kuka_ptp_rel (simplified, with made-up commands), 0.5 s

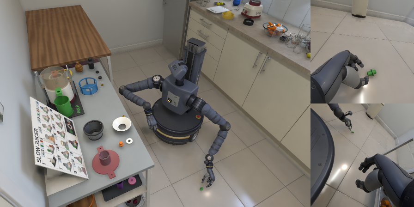R joints 72 43 -85 135 61 -60 24, 351 -20 302, 0 0 -100, 34 94 0, 29, tips 15 24 124, 24 69 125, 6 69 125, -10 40 66, -22 39 60. L joints -38 47 2 88 -37 -28 166, 347 582 45, 70 -10 -70, -14 -99 0, 19, tips 15 -23 124, 15 -71 125, 6 -43 74, -10 -40 66, -21 -39 60. Torso joints 60. Base. Camera 1241 707 1718, -56 -45 -69, -66 75 4

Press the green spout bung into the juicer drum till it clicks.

R: GRIP(29.8)
L: PTP_REL {A1 8.86, A2 -6.17, A3 -0.04, A4 -7.45, A5 0.44, A6 4.42, A7 -8.56}
L: GRIP(19.3)
L: SET_thumb({thumb_x 0.1, thumb_y -0.6, thumb_z -0.8})
L: SET_index({index_x 0.1, index_y 2.2, index_z -0.7})
